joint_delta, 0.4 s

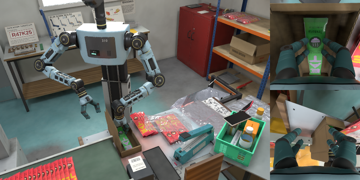R joints 16 53 -76 128 14 -46 -65, 289 -53 152, 31 48 -82, -84 55 0, 70, tips 19 -43 131, 19 43 131, -19 43 131, -19 -43 131. L joints 5 29 -51 97 23 -78 -7, 310 139 33, 0 0 -100, -56 83 0, 34, tips 19 26 131, 19 -24 131, -19 -24 131, -19 26 131. Torso joints 802. Base. Camera 1362 506 1114, -81 -19 -56, -20 98 -5

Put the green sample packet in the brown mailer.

R500500500500500500500501t500500500i500501500m500501500r500499500 L500500500500500500500507t500502500i500495500m500495500r500502500
